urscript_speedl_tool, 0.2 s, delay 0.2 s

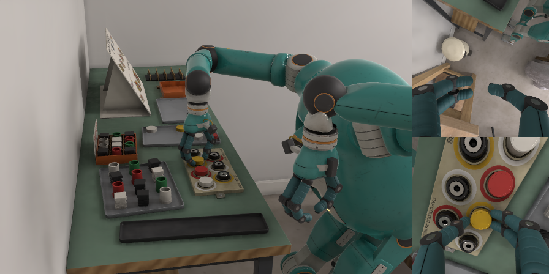R -15 619 1262, 0 100 -1, -78 0 -62, 35, tips 0 -27 145, 12 26 146, -12 25 146. L 204 482 745, 0 100 0, 85 0 53, 22, tips 0 20 129, 12 -19 131, -12 -19 131. Base. Camera 651, 1 40 92, 100 -2 0

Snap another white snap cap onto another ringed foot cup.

speedl(in_tool([-0.137, -0.015, -0.067, 0.00, 0.00, 0.18]), a=5) # right
rq_move(178) # right
set_thumb([0.000, -0.005, 0.000]) # right
set_index([0.000, 0.005, 0.000]) # right
set_middle([0.000, 0.005, 0.000]) # right
speedl(in_tool([0.000, 0.000, 0.000, 0.00, 0.00, 0.00]), a=5) # left
rq_move(209) # left
set_thumb([0.000, 0.000, 0.000]) # left
set_index([0.000, 0.000, 0.000]) # left
set_middle([0.000, 0.000, 0.000]) # left
set_base([0.000, 0.000, 0.00])
